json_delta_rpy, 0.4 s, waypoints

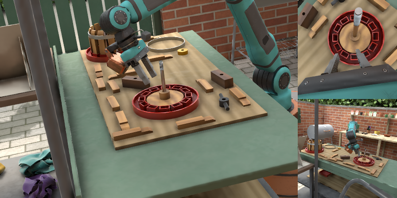R 559 584 93, -42 13 -90, 31 95 0, 52. Base. Camera 388 2088 711, 11 -90 -42, -99 -6 -12

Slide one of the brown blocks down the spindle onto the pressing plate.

{"arm": {"position": {"x": 66.3, "y": -114.8, "z": -12.3}, "rotation": {"roll": 0.0, "pitch": -0.2, "yaw": -8.0}}}
